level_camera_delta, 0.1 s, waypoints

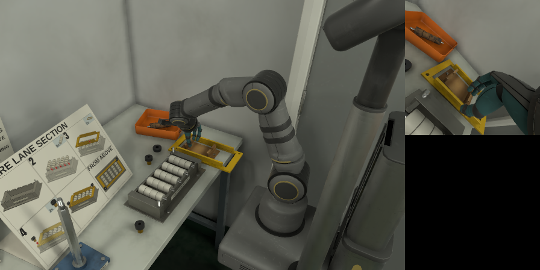R -16 718 970, 2 100 2, 46 -3 89, 30, tips 13 18 104, 20 60 105, 5 61 106. Base. Camera 1582, 2 58 82, 100 -3 0

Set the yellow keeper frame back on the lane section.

R551502574497501502499t500500500i500500500m500500500 B501500500
